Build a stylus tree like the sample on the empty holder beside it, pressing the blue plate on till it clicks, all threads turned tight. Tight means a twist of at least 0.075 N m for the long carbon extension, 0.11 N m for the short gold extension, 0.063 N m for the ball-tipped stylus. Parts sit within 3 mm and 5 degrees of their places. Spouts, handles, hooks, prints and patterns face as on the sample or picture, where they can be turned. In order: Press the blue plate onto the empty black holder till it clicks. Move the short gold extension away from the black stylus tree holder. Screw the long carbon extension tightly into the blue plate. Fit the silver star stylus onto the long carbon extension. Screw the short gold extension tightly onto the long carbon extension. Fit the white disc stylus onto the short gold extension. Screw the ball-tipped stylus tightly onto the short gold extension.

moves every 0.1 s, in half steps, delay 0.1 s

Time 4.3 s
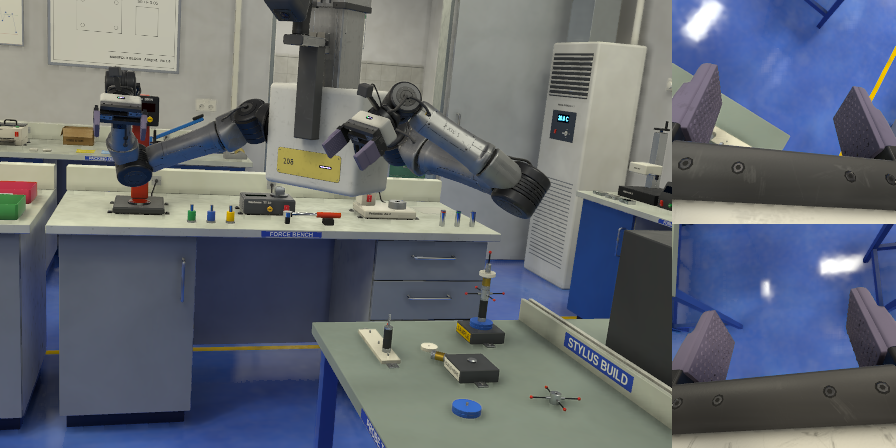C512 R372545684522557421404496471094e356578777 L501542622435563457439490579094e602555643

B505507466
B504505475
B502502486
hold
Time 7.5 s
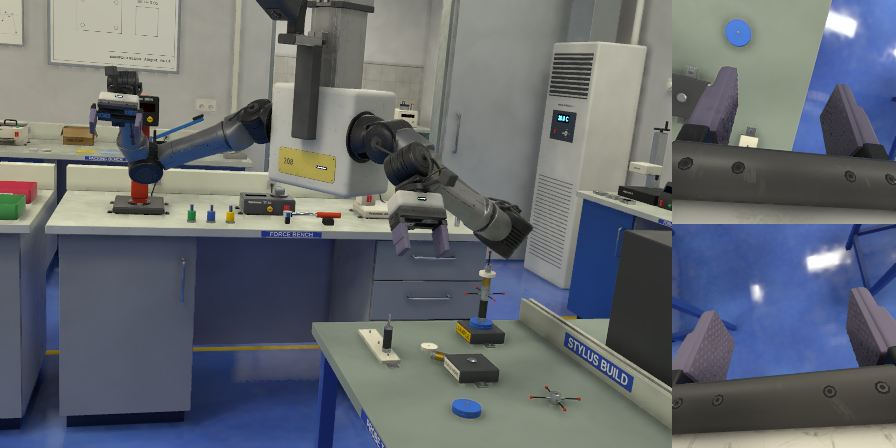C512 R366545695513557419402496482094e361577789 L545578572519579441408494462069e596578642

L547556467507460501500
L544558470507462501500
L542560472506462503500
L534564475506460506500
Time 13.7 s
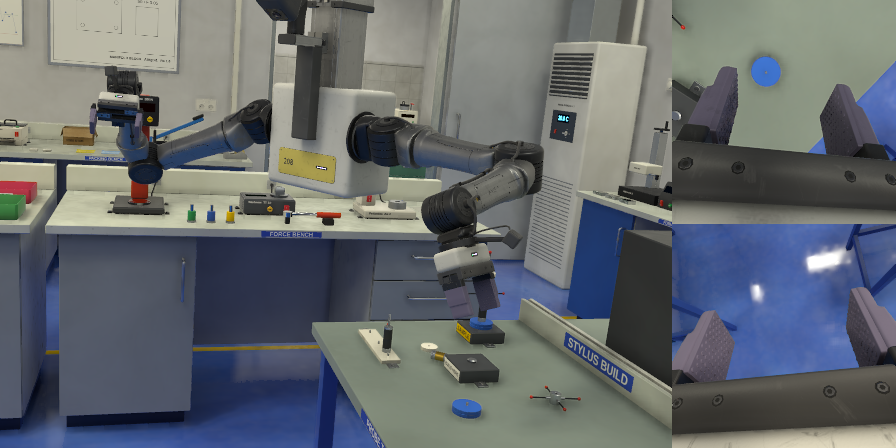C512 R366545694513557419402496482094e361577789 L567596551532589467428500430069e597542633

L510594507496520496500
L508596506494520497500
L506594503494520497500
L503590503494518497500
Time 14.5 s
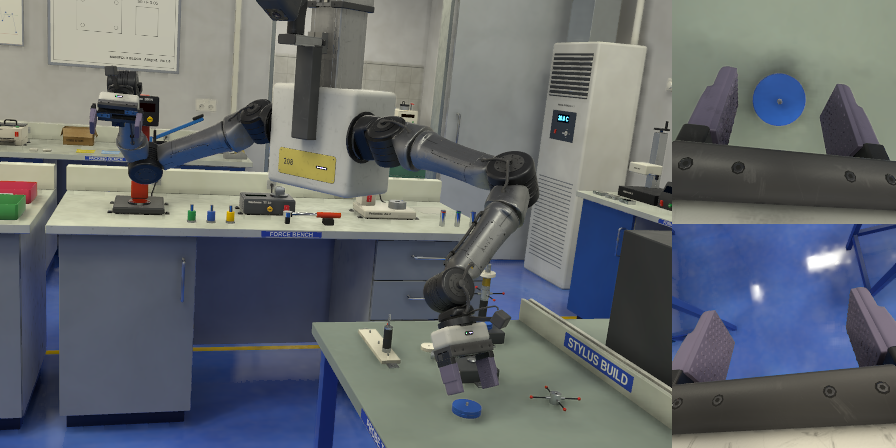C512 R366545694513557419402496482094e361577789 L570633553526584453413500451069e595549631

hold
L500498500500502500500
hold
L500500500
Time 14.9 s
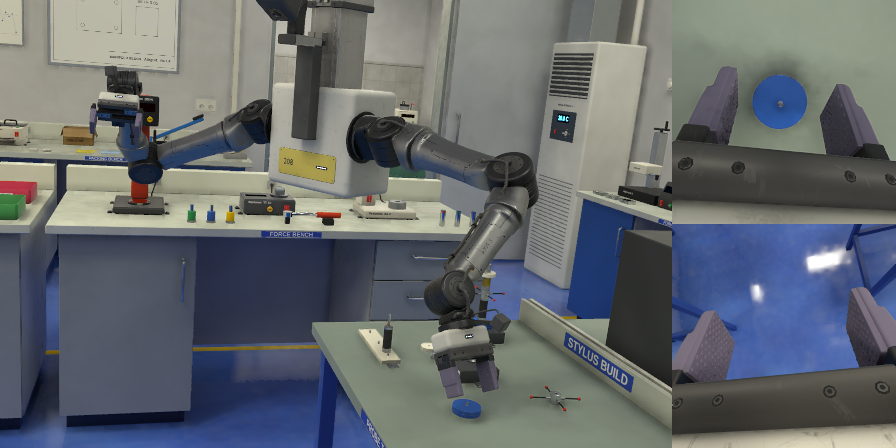C512 R366545694513557419402496482094e361577789 L570635553526584452412500452069e595549631

hold
L499504499
L499510499
L499524499
L500532500499498499500
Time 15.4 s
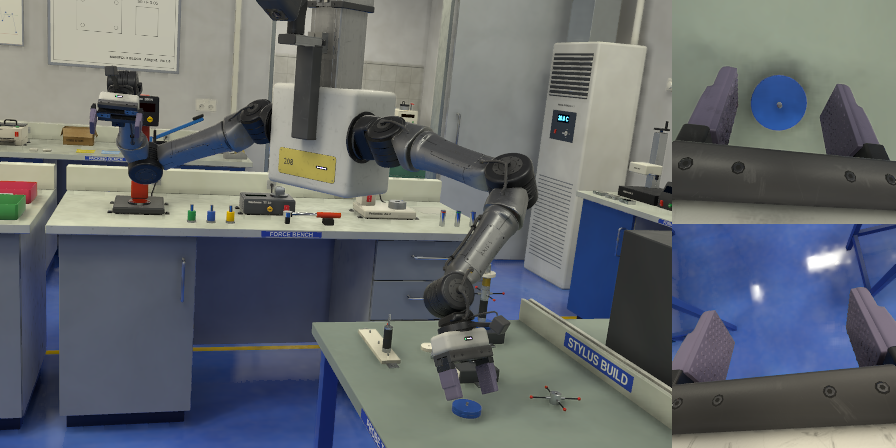C512 R366545694513557419402496482094e361577789 L570636552526584452412500453069e594550631

L500528500
L500520500
hold
hold
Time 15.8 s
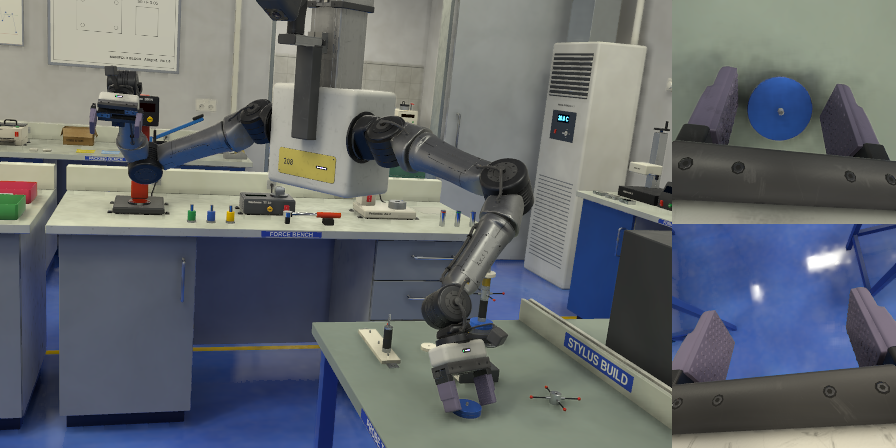C512 R366545694513557419402496482094e361577789 L570642552527584452412500452069e592553629

hold
L500500500500500500462
hold
hold
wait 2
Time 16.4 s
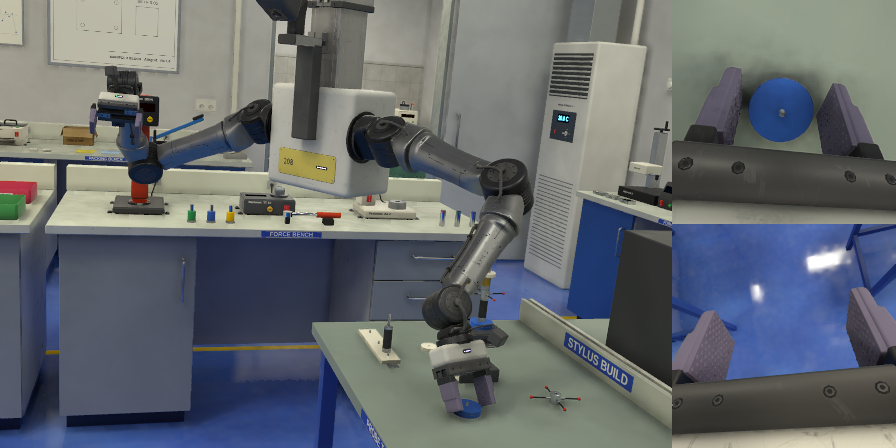C512 R366545694513557419402496482094e361577789 L570641552527584452412500452063e592553629

hold
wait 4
L499492501
L499482501
L503466511500496500500
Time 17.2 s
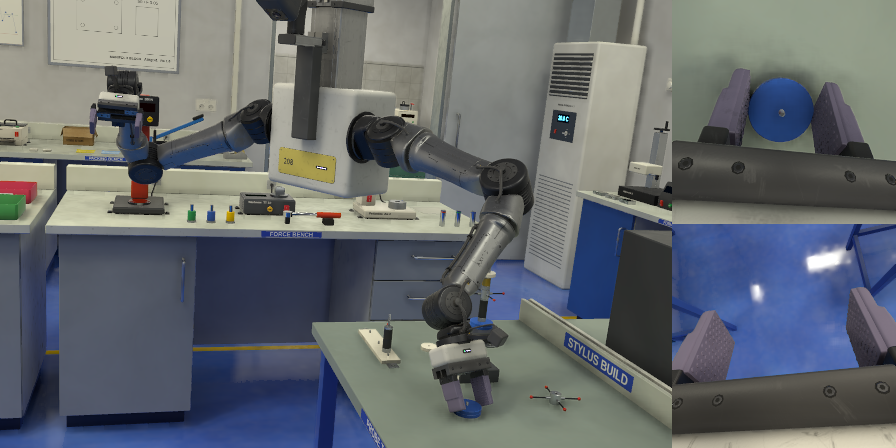C512 R366545694513557419402496482094e361577789 L570641552527584452412500452052e592553629

L508454525500492500500
L513452552500488500500
L516458578500486500500
L518468595501486501500
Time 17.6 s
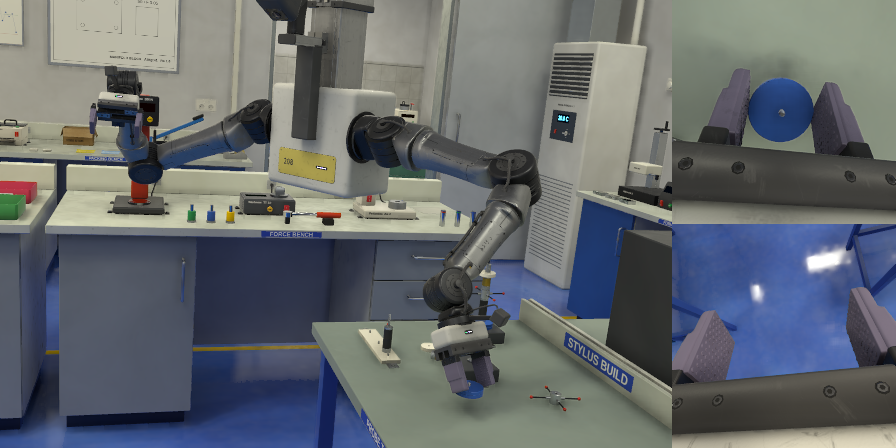C512 R366545694513557419402496482094e361577789 L571633558529583453415500448052e598547633

L521478600501484501500e542460545
L523488602500484500500e537466542
L520496599500484500500e528470537
L518506592501486501500e520478528
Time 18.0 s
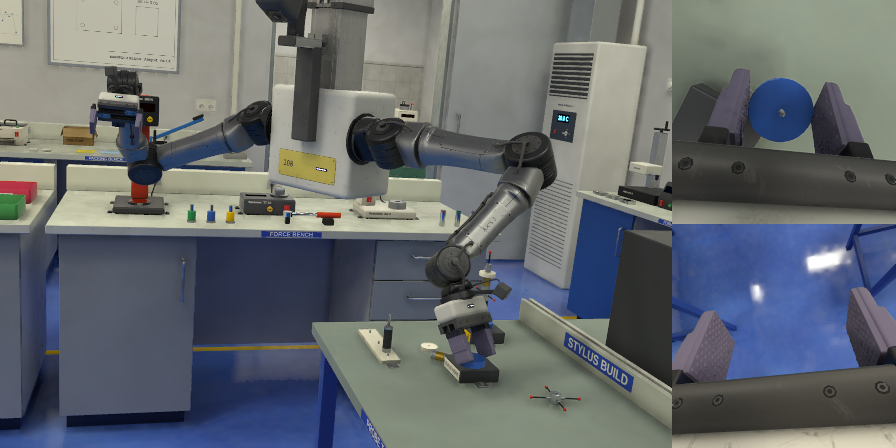C512 R366545694513557419402496482094e361578788 L575627578534583456421500439052e607538642

L516516578503488500500
L510520549501490499500
L506518525
L500512508500498500500
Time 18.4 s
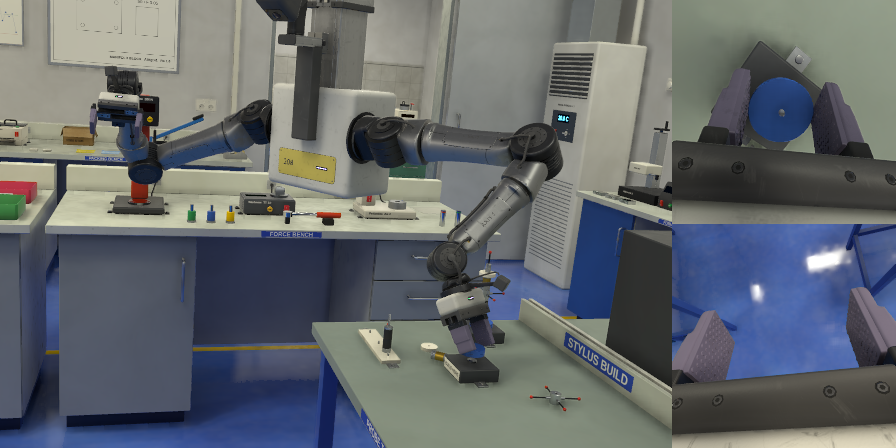C512 R366545694513557419402496482094e361578788 L579630594538584460427500432052e610535647

hold
hold
hold
L504502499
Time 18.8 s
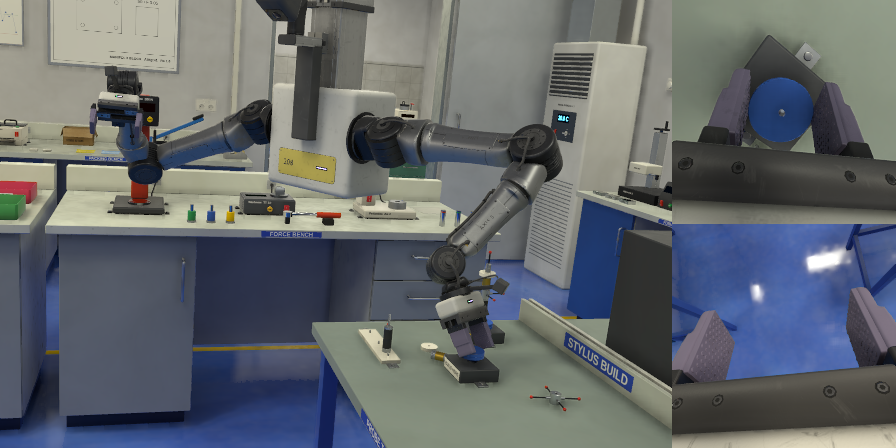C512 R366545694513557419402496482094e361578788 L579631595538584460428500431052e610535646

L507506499501500501500
L507508499
L501508499
L499510499
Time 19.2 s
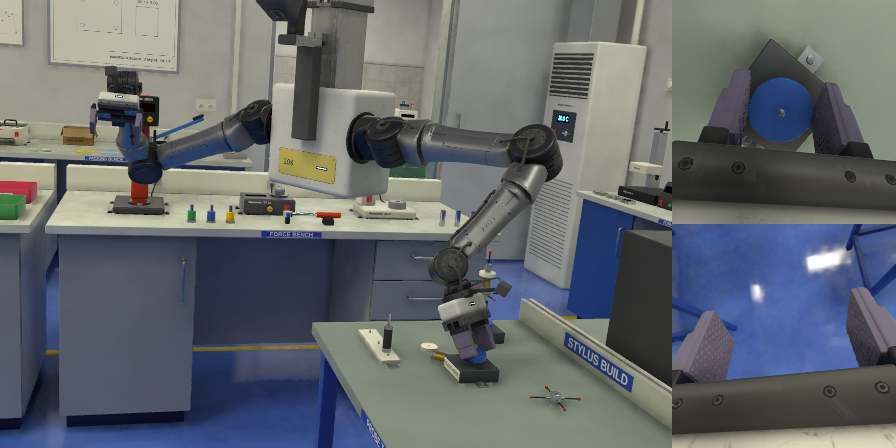C512 R366545694513557419402496482094e361578788 L580632595537584461428500431052e610535646

L500512500
L501514501
L499514501
L499512501
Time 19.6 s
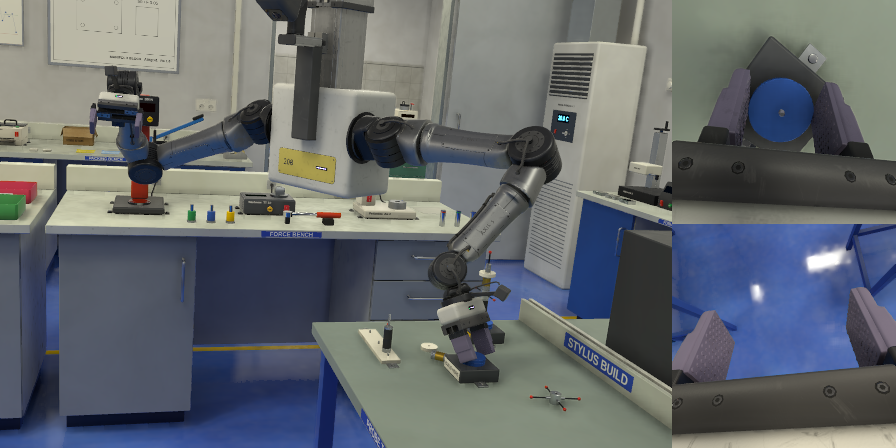C512 R366545694513557419402496482094e361577789 L580635595538584461428500431052e609536645

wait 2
L500508500
L501502499
L501498499
L501496499
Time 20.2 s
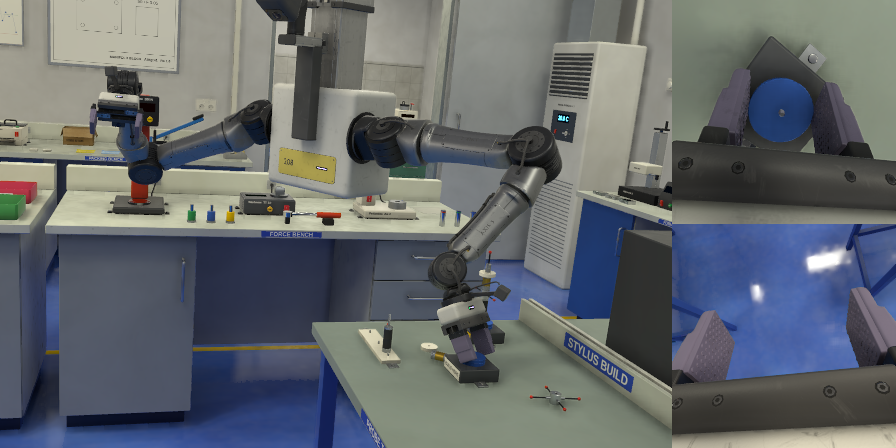C512 R366545694513557419402496482094e361578789 L580635595537584461428500431052e609536645

L501494499
hold
hold
L501498499
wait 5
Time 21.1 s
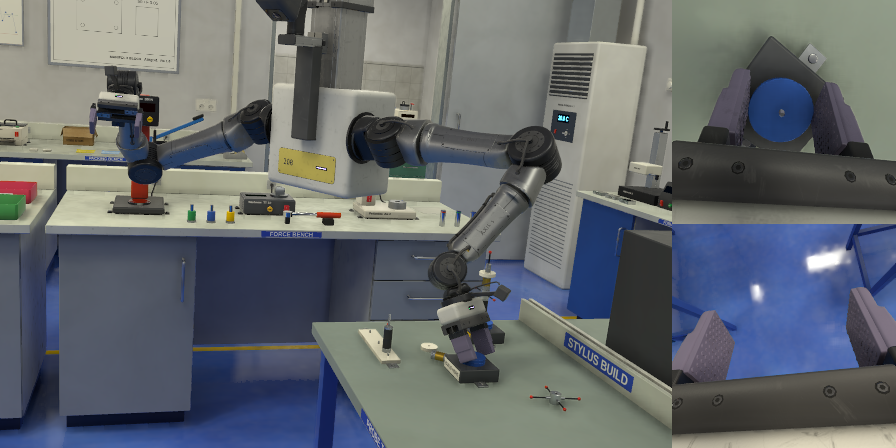C512 R366545694513557419402496482094e361578788 L580635595537584461428500431052e609536645

hold
hold
L501500499500500500514
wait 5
L499500501
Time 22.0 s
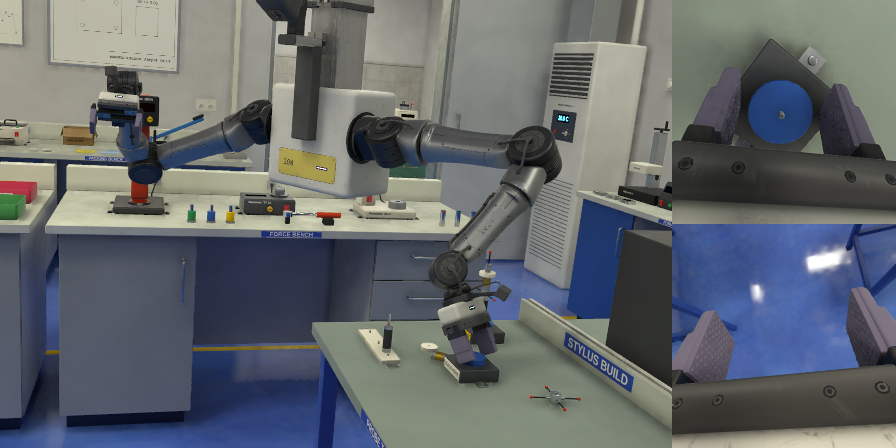C512 R366545694513557419402496482094e361578788 L580634595537584461428500431066e609536645

hold
hold
L500498500
L500490500
L499480501
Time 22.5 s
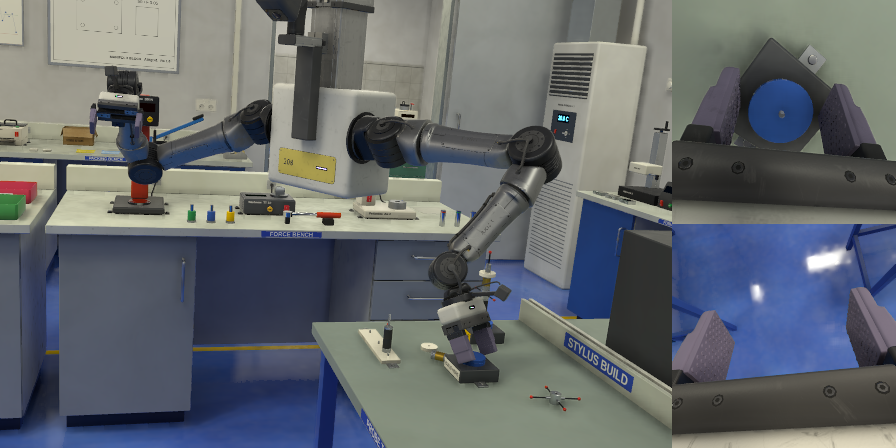C512 R366545694513557419402496482094e361578788 L580634595537584461428500431066e609536645

L490472510504494507500
L477470523511488514469
L463480537517482520500
L456494547520478523500
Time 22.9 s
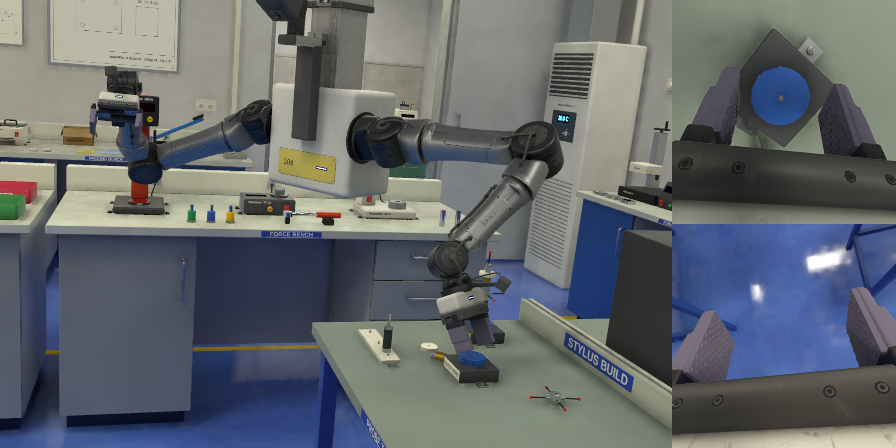C512 R366545694513557419402496482094e361578788 L578629597535587466431499428066e611533648

L451506550520478525500
L451516550520478525500
L455526545518480527500
L460532540517480525500
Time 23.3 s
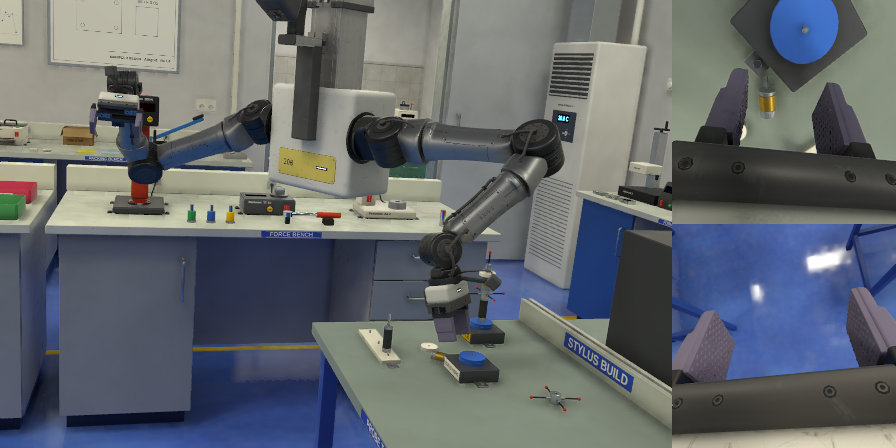C512 R366545694513557419402496482094e361578788 L568630608523596483443499418050e611533648

L475530525511484520500
L489524511507490513500
L497514503
hold
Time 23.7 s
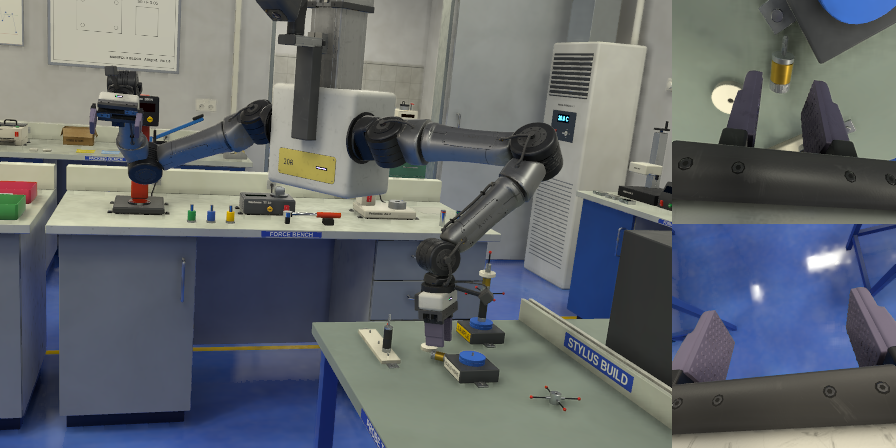C512 R366545694513557419402496482094e361578788 L562636613510599494453500412035e610534647

hold
hold
L499504501
L500510503500498500500
L499524504501496501500
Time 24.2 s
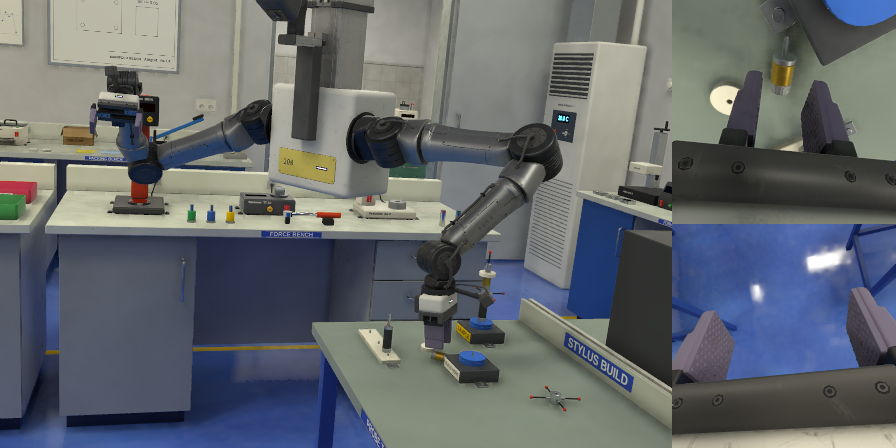C512 R366545694513557419402496482094e361578788 L562637614510599495453500412035e609535646

L500534503501494501500
L500532500
L499522499500496500500
L500510500
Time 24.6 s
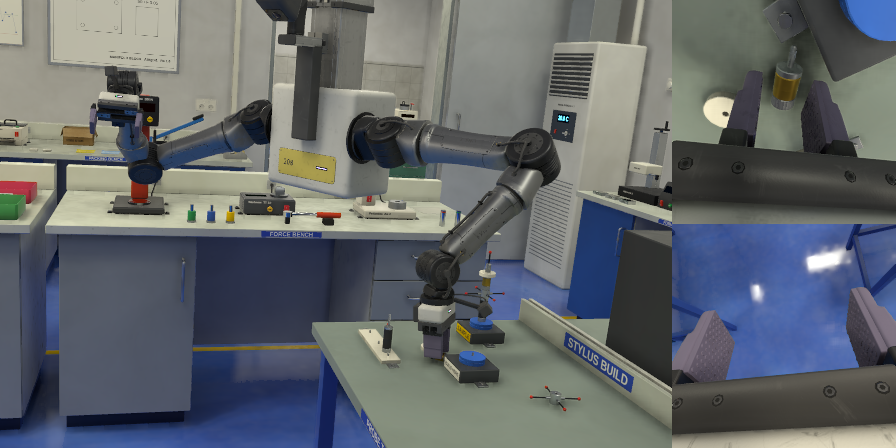C512 R366545694513557419402496482094e361578788 L562642614509600496456500410035e608537644

hold
hold
L500500500500500500471
hold
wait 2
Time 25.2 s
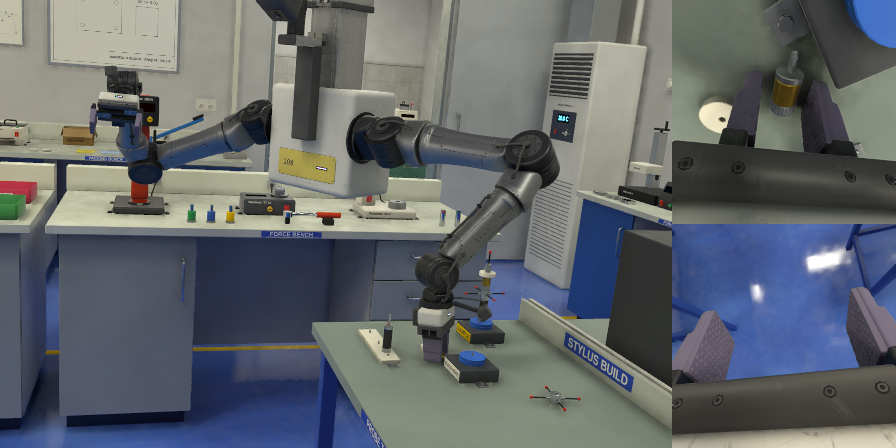C512 R366545694513557419402496482094e361578788 L562644614509599496457500410035e607538643

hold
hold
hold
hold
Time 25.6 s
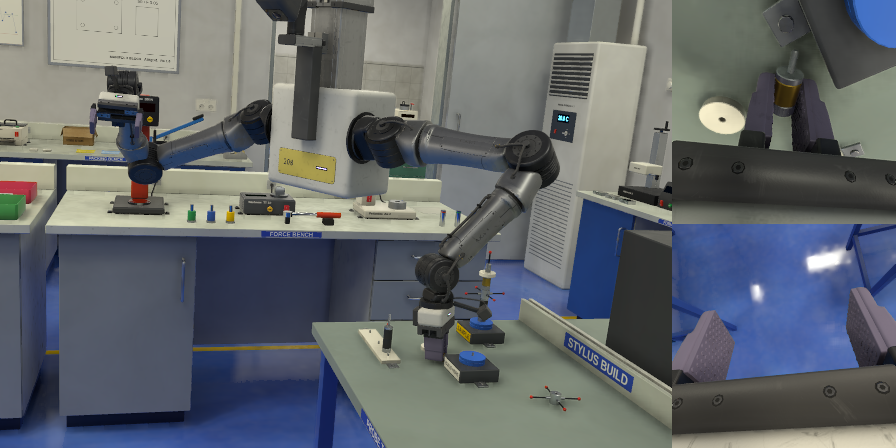C512 R366545694513557419402496482094e361578788 L562644614509599496457500410018e607538643

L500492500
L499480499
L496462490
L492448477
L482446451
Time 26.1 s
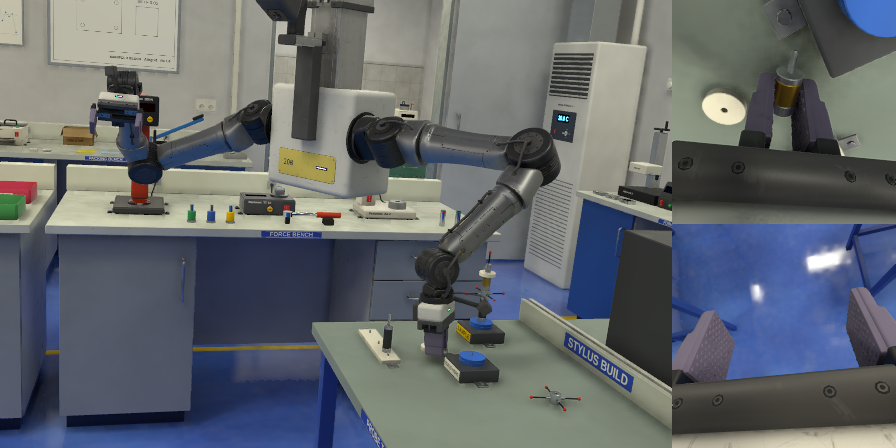C512 R366545694513557419402496482094e361578788 L562640614509599496457500410018e608536644

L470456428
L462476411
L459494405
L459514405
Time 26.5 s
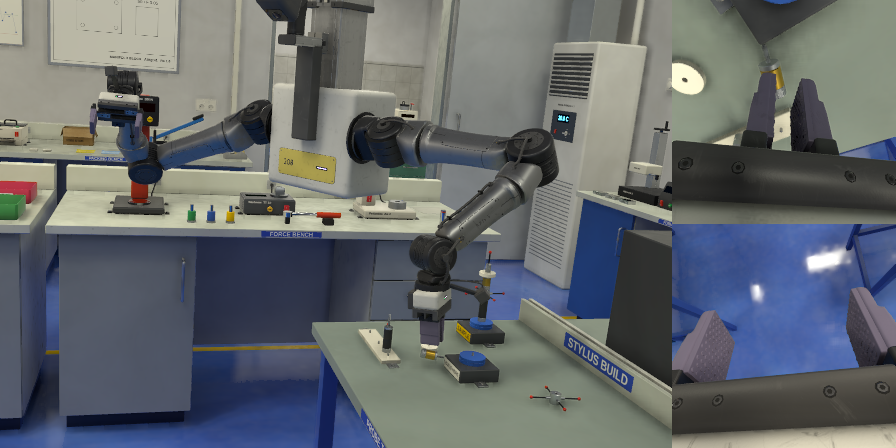C512 R366545694513557419402496482094e361578788 L557631603509600496457500410016e606538642

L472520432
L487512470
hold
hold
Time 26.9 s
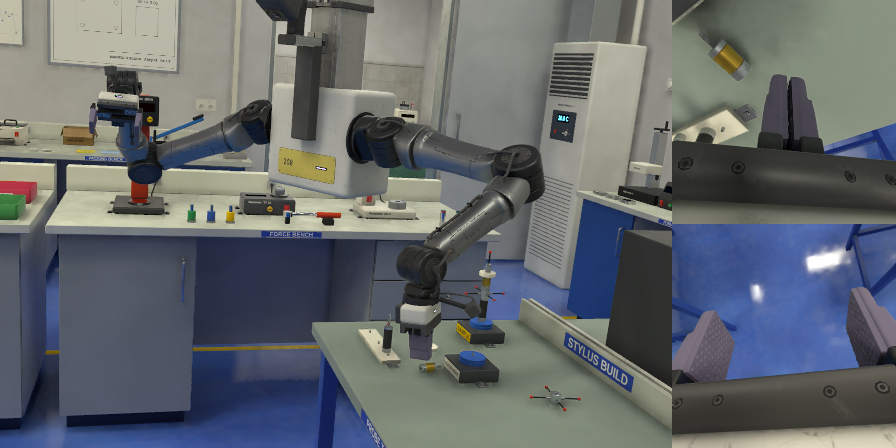C512 R366545694513557419402496482094e361578788 L550633586509600496457501410002e599545634

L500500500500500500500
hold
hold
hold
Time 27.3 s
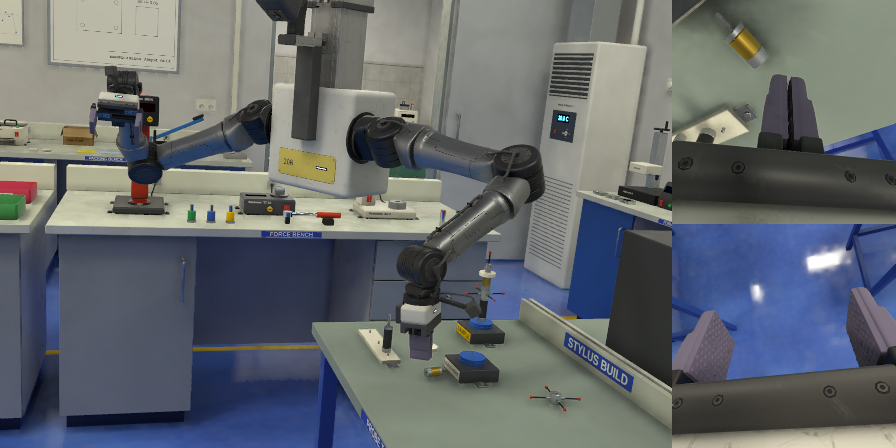C512 R366545694513557419402496482094e361578788 L550633586509600496457500410002e599545634

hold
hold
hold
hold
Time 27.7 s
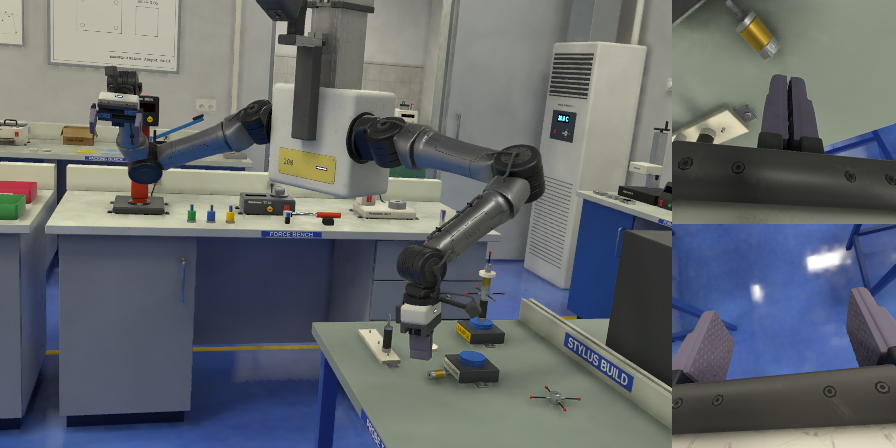C512 R366545694513557419402496482094e361578788 L550633586509600496457500410002e599545634

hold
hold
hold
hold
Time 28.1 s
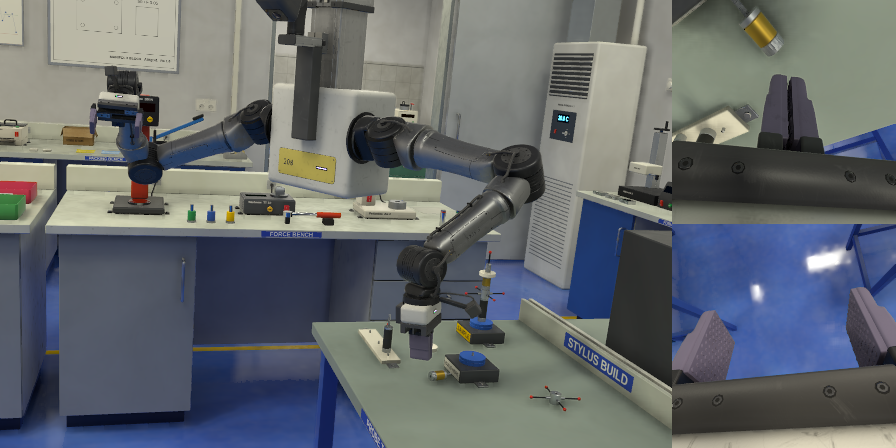C512 R366545694513557419402496482094e361578788 L550633586509600496457500410002e599545634

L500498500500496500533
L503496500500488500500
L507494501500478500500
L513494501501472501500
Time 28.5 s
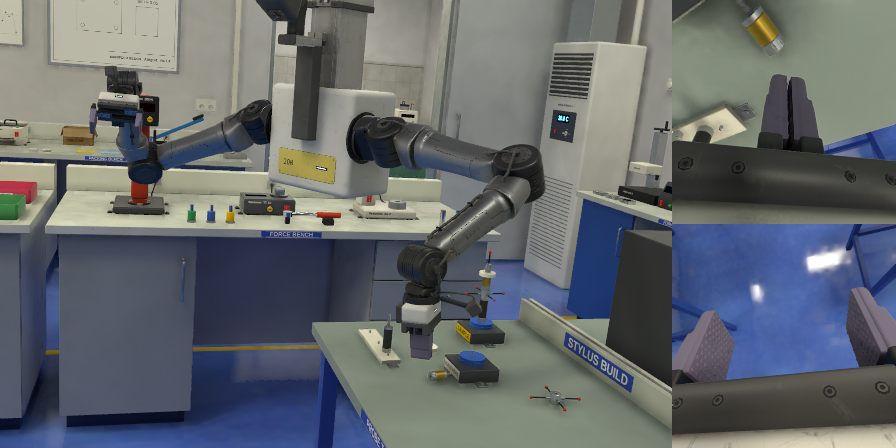C512 R366545694513557419402496482094e361578788 L550633586509600497462500407002e599545634

L517496503501468501500
L517498503499464501500
L516502504499462501500
L516504504500464500500
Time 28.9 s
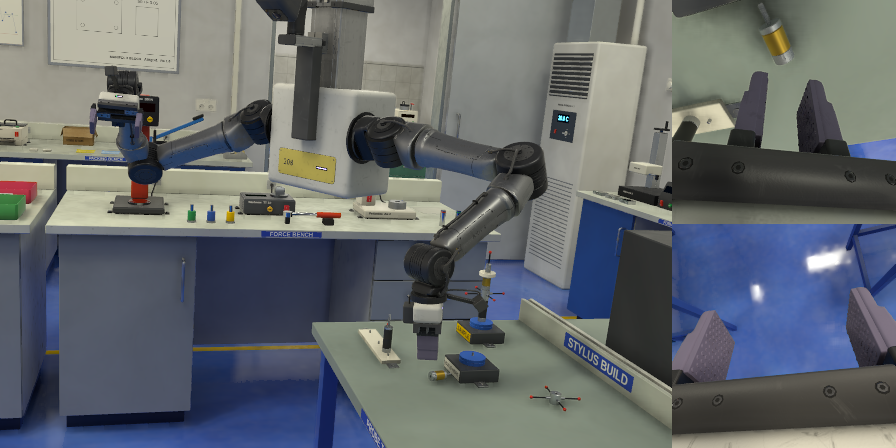C512 R366545694513557419402496482094e361578788 L553632587509600499483500401027e600544635

L517508503501464501500
L517508503500464503500
L514510503499464501500
L513512501500464500500
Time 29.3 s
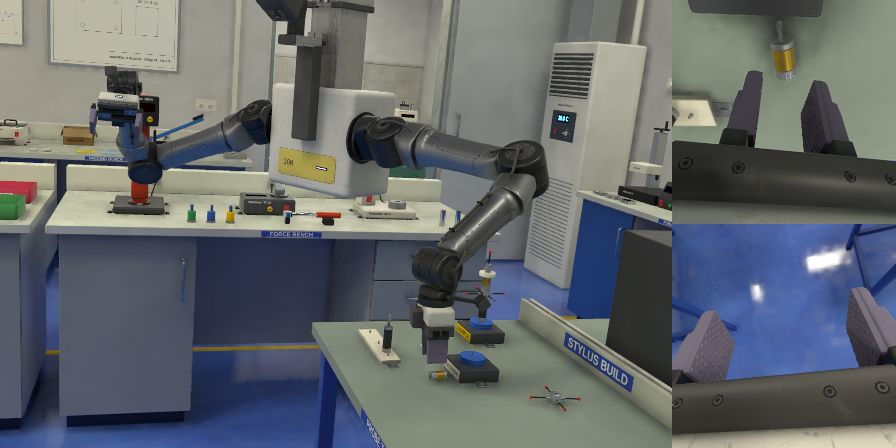C512 R366545694513557419402496482094e361578788 L557633587508600501513500401035e601543636

L510514501500466500500
L507514501500468500500
L504510501500476500500
L501508501499484501500
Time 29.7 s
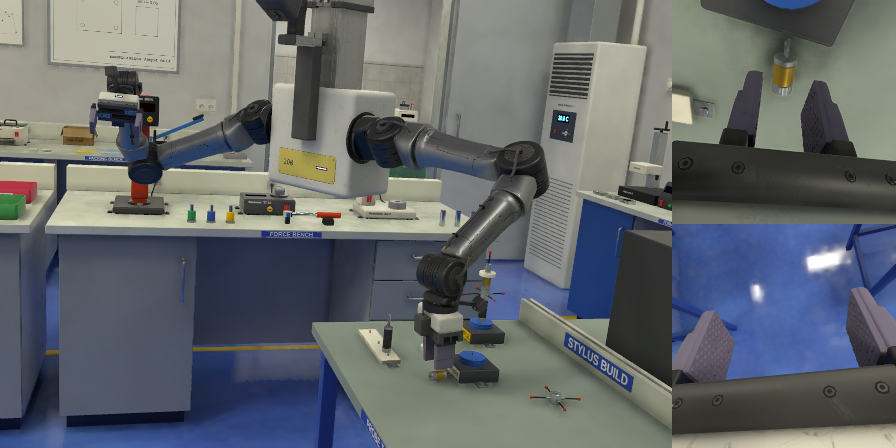C512 R366545694513557419402496482094e361578788 L559636588507600503537500407035e601544636

hold
L500500500500498500500
hold
hold
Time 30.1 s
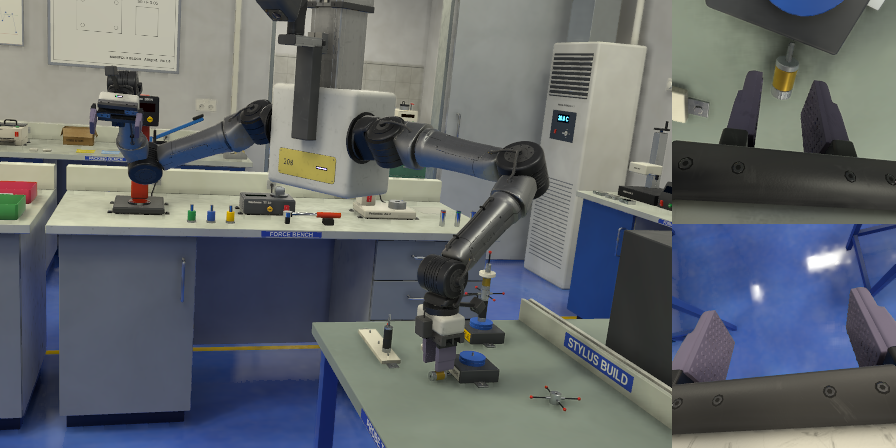C512 R366545694513557419402496482094e361578788 L559637588506600503541500409035e601544636

L499506499
L499512499
L500524500500502500500
L499532501
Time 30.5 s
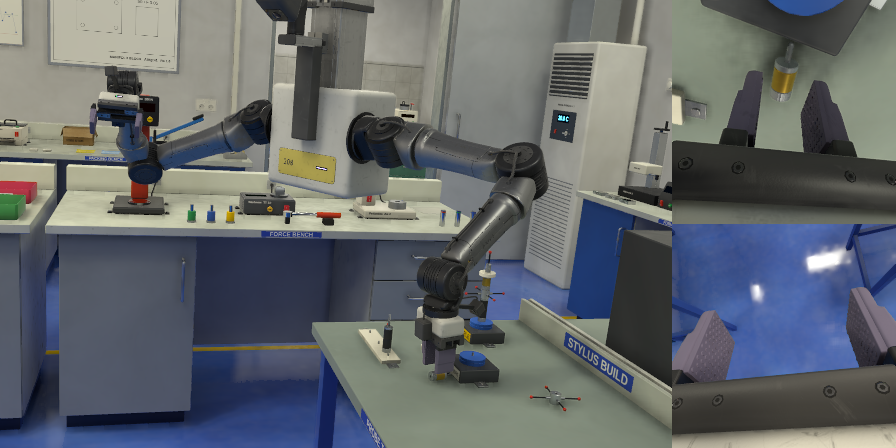C512 R366545694513557419402496482094e361578788 L559638588507600503541500409035e600544636

L499530501
L500520500
hold
L500502500
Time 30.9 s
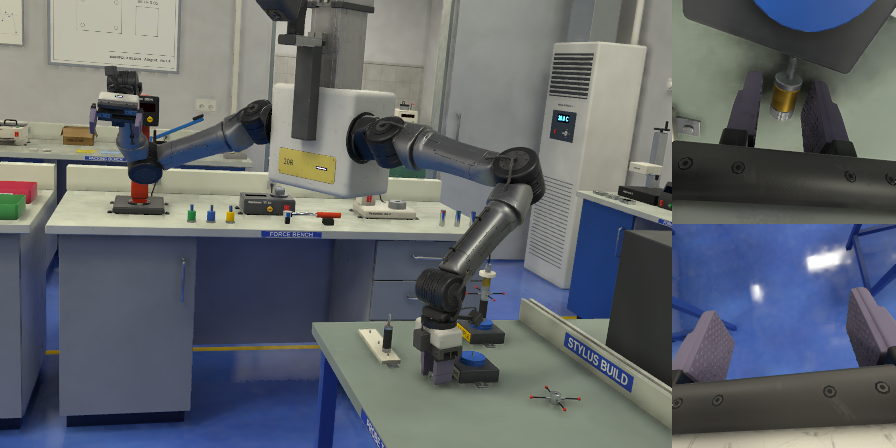C512 R366545694513557419402496482094e361578788 L559644588507600503540500408035e599547634

L500500500500500500472
hold
hold
hold
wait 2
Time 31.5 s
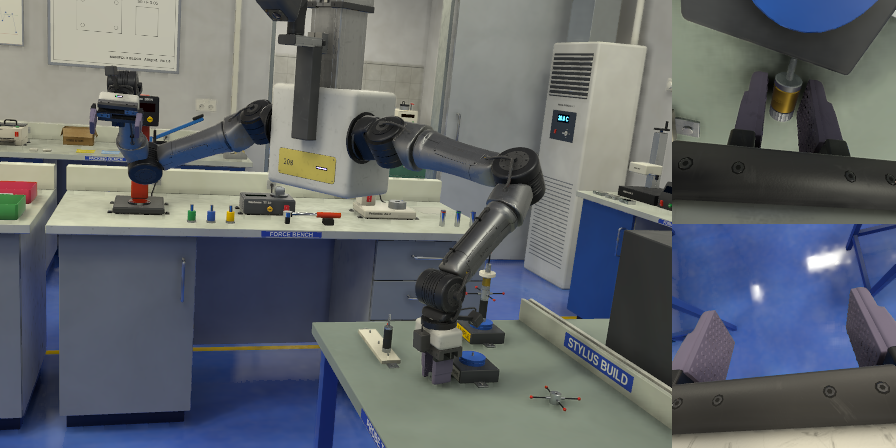C512 R366545694513557419402496482094e361578788 L559644588507600503540500408028e598547634

hold
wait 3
L500492500
L500484500
L500480497500488500500
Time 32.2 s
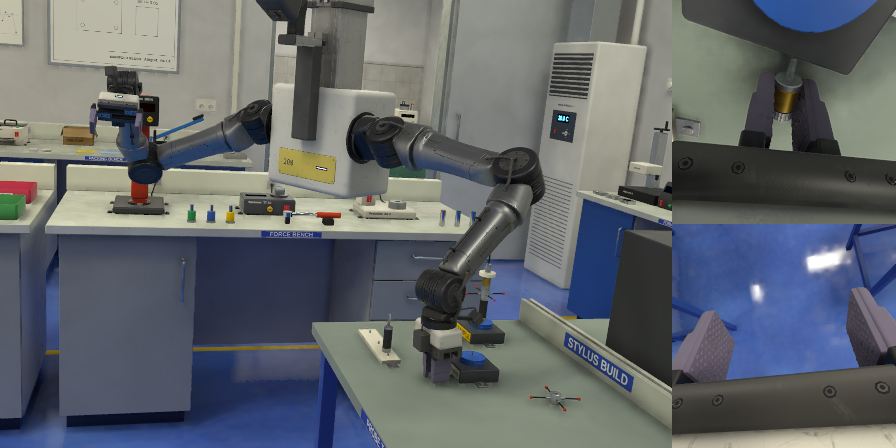C512 R366545694513557419402496482094e361578788 L559644588507600503540500408018e599547634

L497482494500474500500
L494486492500464500500
L494490489500462500500
L493494487500462500500
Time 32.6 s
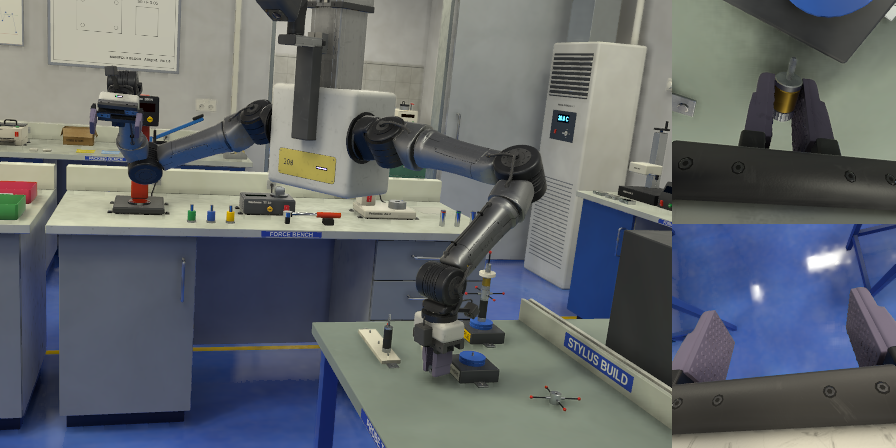C512 R366545694513557419402496482094e361578788 L558640587506600504554500416018e599546635

L492496486500462500500
L492498486500462500500
L493498484500462500500
L493500484500462500500
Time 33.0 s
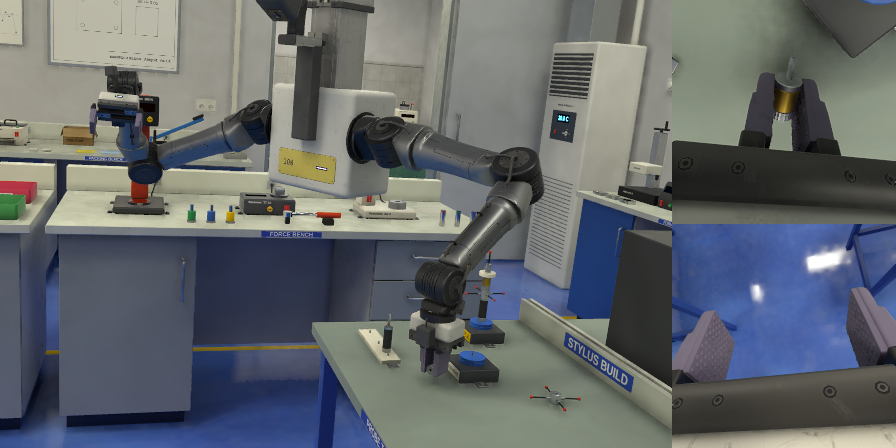C512 R366545694513557419402496482094e361578788 L556639584505600505575500434018e598547633

L493500484500462500500
L492500486500462500500
L492500486500462500500
L492502486500462500500
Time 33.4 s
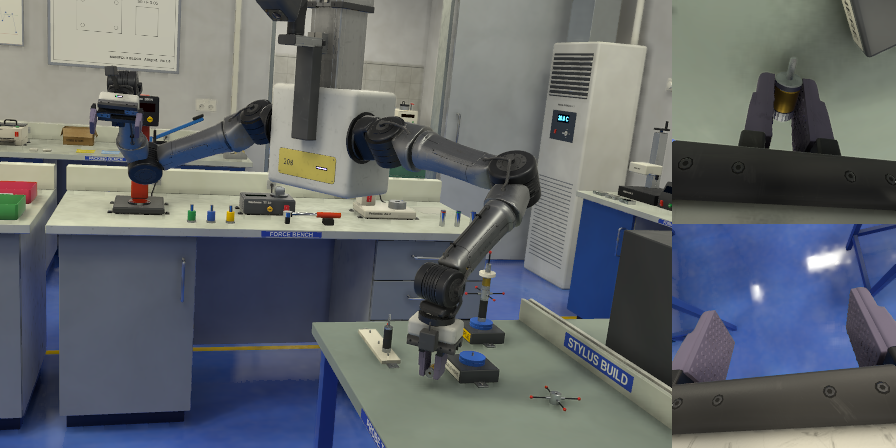C512 R366545694513557419402496482094e361578788 L555639581503600507591500458018e596549632

L493504484500462500500
L492504486500462500500
L492506486500462500500
L492506486500462500500
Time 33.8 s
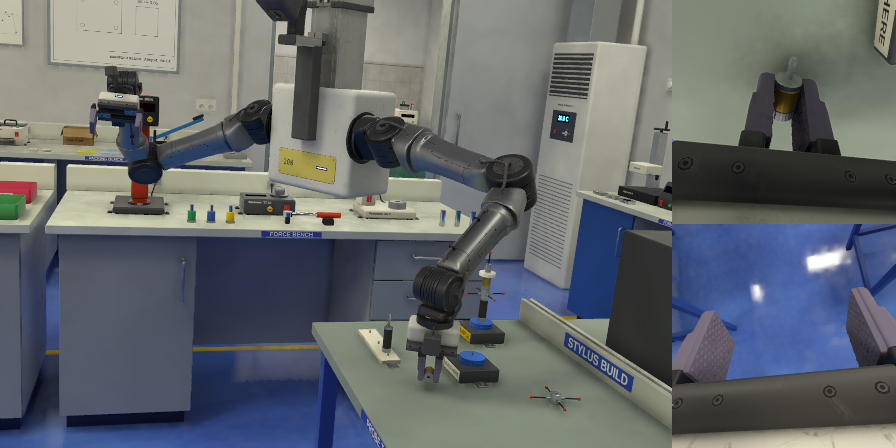C512 R366545694513557419402496482094e361578788 L553640578501600507599500485018e594551630

L494506486500462500500
L493508487500462500500e489502492
L494510489499462499500
L494510489497464500500
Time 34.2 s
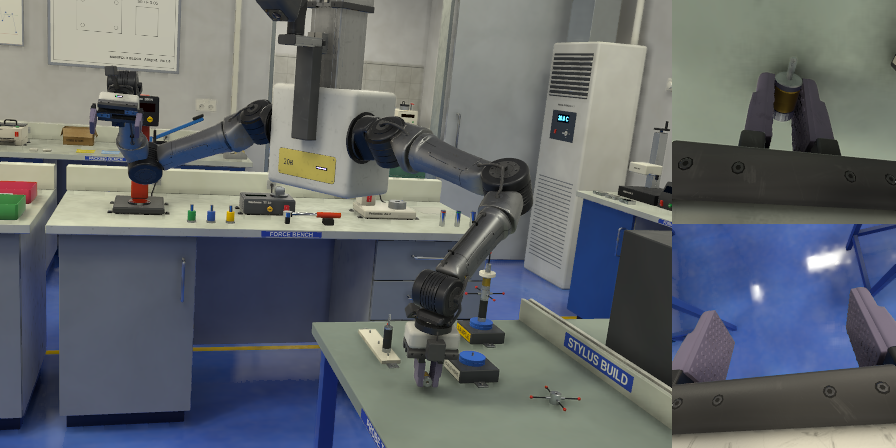C512 R366545694513557419402496482094e361578788 L552641575499600508599500513018e592552629

L496514493500466500500
L497510497500474500500
L499506499500482500510
hold
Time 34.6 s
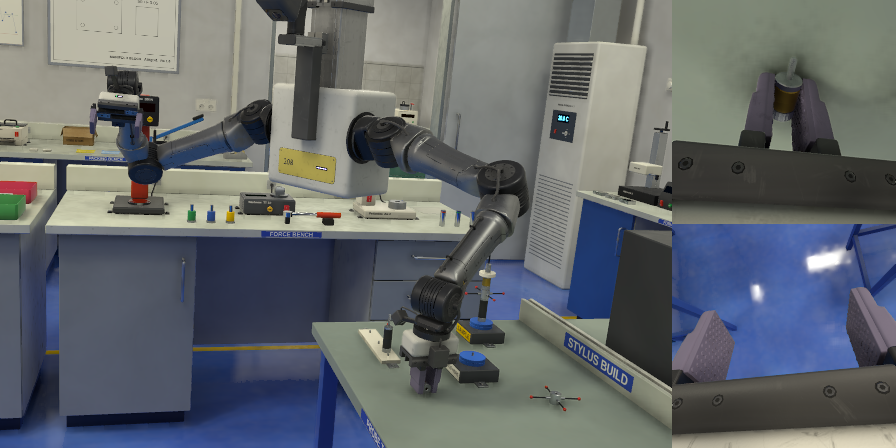C512 R366545694513557419402496482094e361578789 L550644573498600507593500536018e590554628

hold
L500500500
hold
hold
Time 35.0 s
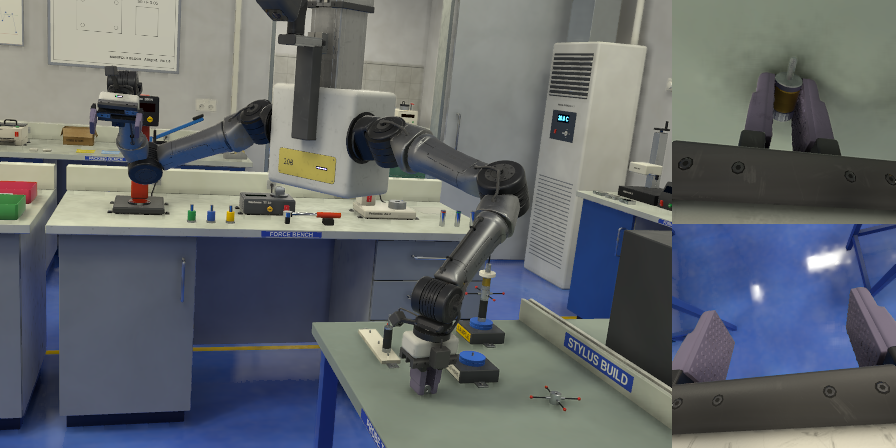C512 R366545694513557419402496482094e361578789 L550644573497600506592500540018e590554628

hold
hold
hold
hold
L500492500
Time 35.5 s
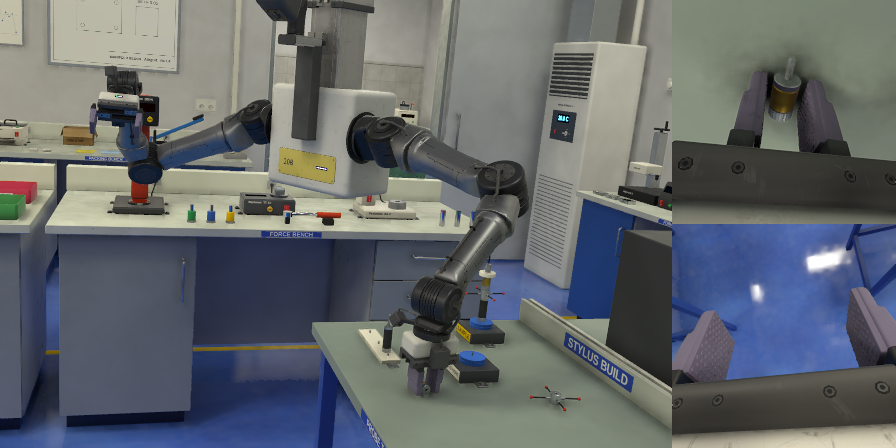C512 R366545694513557419402496482094e361578789 L550644573497600506592500540028e590554628

L500482500
L500460503
L499440507500498500500
L492430523499496499500
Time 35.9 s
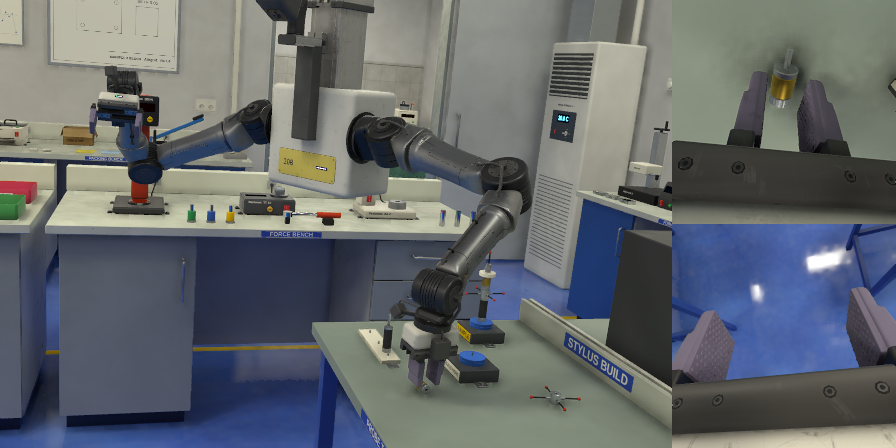C512 R366545694513557419402496482094e361578789 L550638574497600506592500540028e591552629

L482432541497496500507
L475440562497496500500
L472448574497496497500
L469458582497496497500
